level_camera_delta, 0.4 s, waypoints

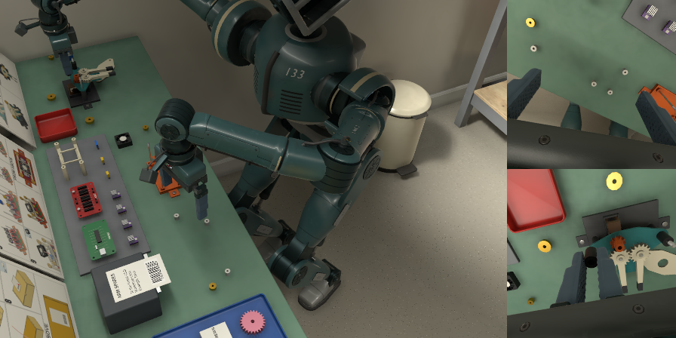R -499 890 1238, 1 100 1, -42 0 91, 14. L -130 848 737, 0 100 0, -66 0 75, 110. Base. Camera 1839, 1 72 69, 100 -2 0

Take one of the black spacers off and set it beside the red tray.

R457573477501499496495 L500500500
